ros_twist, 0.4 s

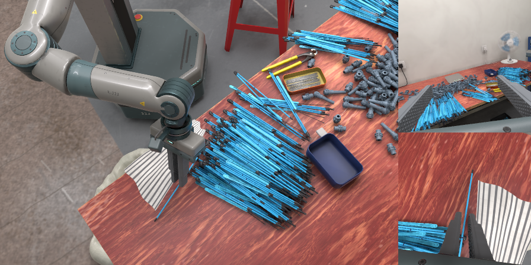R 337 -837 43, -5 -35 -93, -87 47 -13, 14. L 618 101 306, 39 -92 -7, -92 -40 0, 128. Camera 500 -1141 913, -13 45 -88, 99 10 -9

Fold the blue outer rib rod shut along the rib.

right_twist: {linear: {x: 0.000, y: 0.000, z: -0.017}, angular: {x: 0.00, y: 0.01, z: -0.01}}
right_gripper: {position: 0.014}
left_twist: {linear: {x: -0.001, y: 0.001, z: 0.001}, angular: {x: 0.00, y: 0.00, z: 0.00}}
left_gripper: {position: 0.128}
